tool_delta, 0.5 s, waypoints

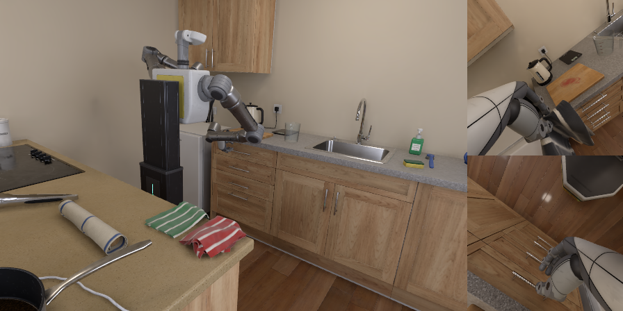R 4 508 1986, 60 21 78, -13 98 -17, 22, tips 15 32 135, 25 69 135, 6 70 135, -11 70 131. L -180 175 2137, 0 100 0, -61 0 -79, 0, tips 17 -42 133, 25 -57 135, 6 -57 135, -11 -52 132. Base. Camera 1400, 1 28 96, 100 -4 0

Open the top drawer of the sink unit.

R501546509t500499500i500501500m500500500 L499501546500500500500t501489496i498507497m500504498r500500500 B500500500
